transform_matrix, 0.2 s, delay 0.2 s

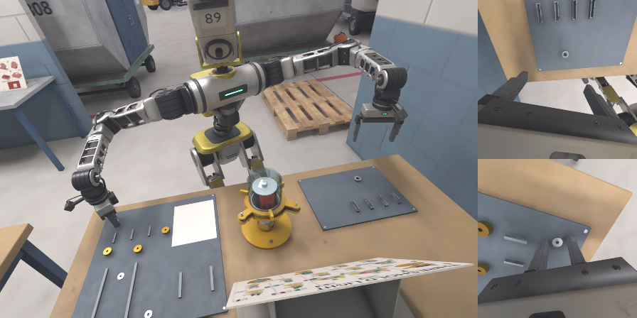R 136 -556 13, 0 0 -100, -99 -17 0, 34. L 466 346 179, 0 0 -100, -62 -79 0, 110. Base. Camera 850 -358 676, -71 33 -63, 49 87 -10
right matrix: 0.172 -0.985 -0.002 0.136 -0.985 -0.172 -0.002 -0.556 0.002 0.003 -1.000 0.013; gripper: 0.034
left matrix: 0.787 -0.617 -0.003 0.466 -0.617 -0.787 -0.003 0.346 -0.001 0.004 -1.000 0.179; gripper: 0.110
base: 0.000 0.000 0.000

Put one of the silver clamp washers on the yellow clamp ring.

right matrix: 0.173 -0.985 -0.002 0.136 -0.985 -0.173 -0.003 -0.556 0.002 0.002 -1.000 0.012; gripper: 0.000
left matrix: 0.787 -0.617 -0.004 0.466 -0.617 -0.787 -0.003 0.347 -0.001 0.004 -1.000 0.178
